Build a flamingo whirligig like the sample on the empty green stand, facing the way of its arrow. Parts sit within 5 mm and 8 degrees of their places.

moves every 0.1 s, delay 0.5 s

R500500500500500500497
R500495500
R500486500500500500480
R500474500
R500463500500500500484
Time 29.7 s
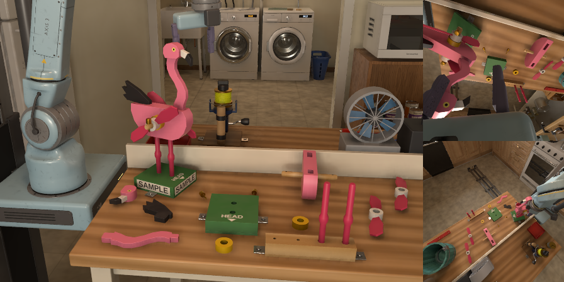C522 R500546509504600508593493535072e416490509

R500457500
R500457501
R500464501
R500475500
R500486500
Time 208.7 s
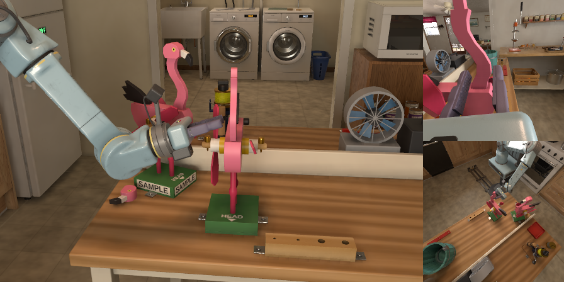C522 R503566436596471496491483402035e402518433

R459539528500497533500
R462538532500496532500
R464536536500497530500
R467535539500497529500
R471533541501497528500
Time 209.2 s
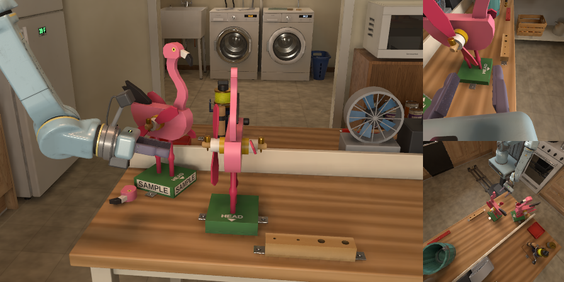C522 R478583437596529502508482402057e397494421

R478531542501497525500
R484527541500497522500
R491521533500498516500
R496514523501499511500
R499507511
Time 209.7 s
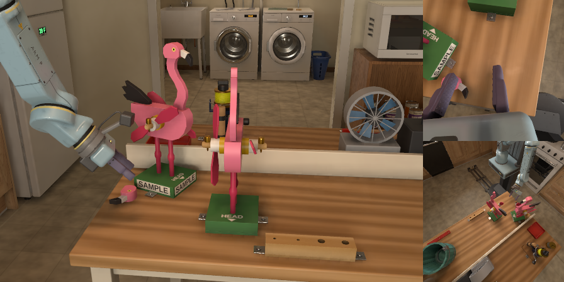C522 R457603455564576507522490403057e404492417

R501502503500500502500
hold
hold
R504508500
R507516501
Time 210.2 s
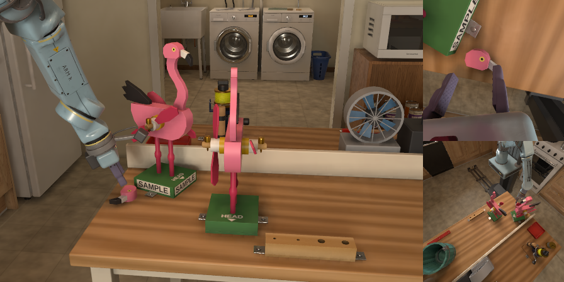C522 R449616474534593510528500404057e421504418

R508518501
R506516501
R505513502
R504512502500500500489
R502508503
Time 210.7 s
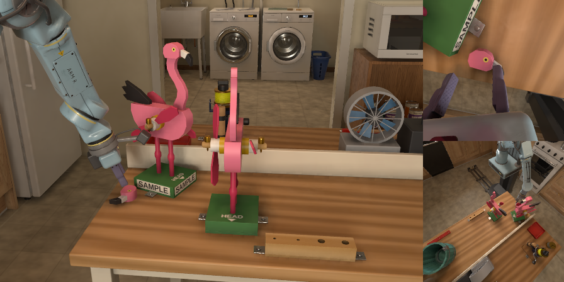C522 R449617474533594510528500404057e423506418

R500505504
hold
hold
R500500500500500500483
hold
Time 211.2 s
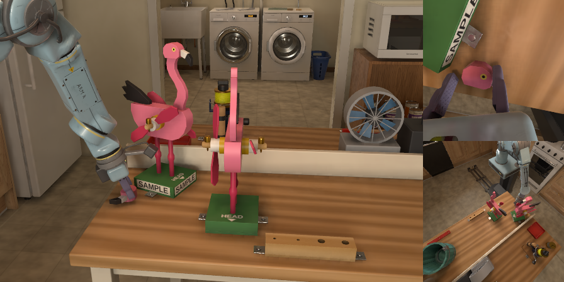C522 R453626475533594510528500404054e425513421

hold
hold
hold
hold
hold
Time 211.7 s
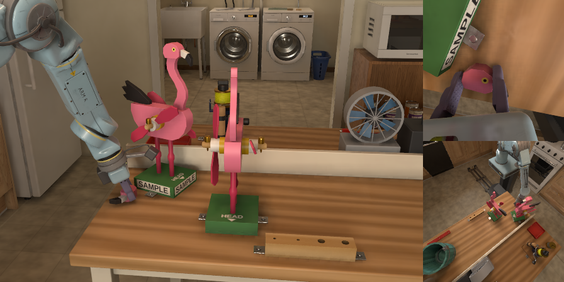C522 R453627476533594509528500404043e425515422

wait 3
R501491499
R501479498500499499500
R501468492500499496500
R503461485500499494500
R506457479500499491500
R510454474500499488500
R512452473499498486500
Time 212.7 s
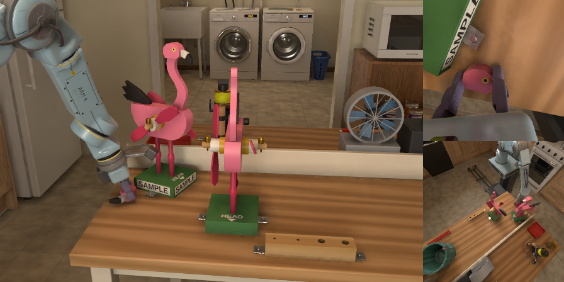C522 R453626476533594509528500404042e425514421

R516452473499498485500
R519453474499498484500
R520453475499498483500
R522453476499499483500
R524453477498499482500
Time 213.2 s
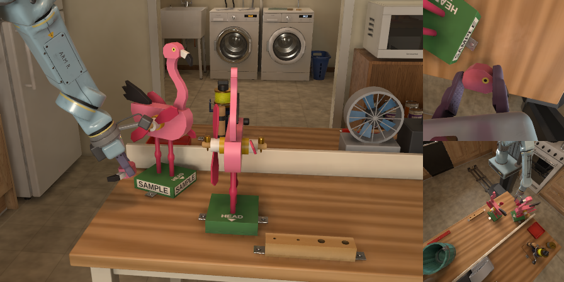C522 R456605467545589511530497405042e417495414

R526454479498499482500
R528452479498499480500
R529453480498499479500
R530454481497499479500
R533455484497499477500
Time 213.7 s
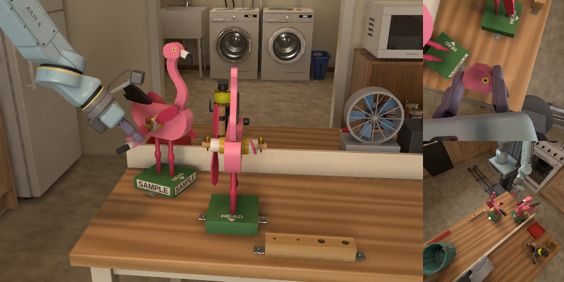C522 R466578453569571512531486406042e403478403

R536455485497500475500
R539457488496501473500
R541461492495501471500
R543473501495502470500
R542486509496503471500
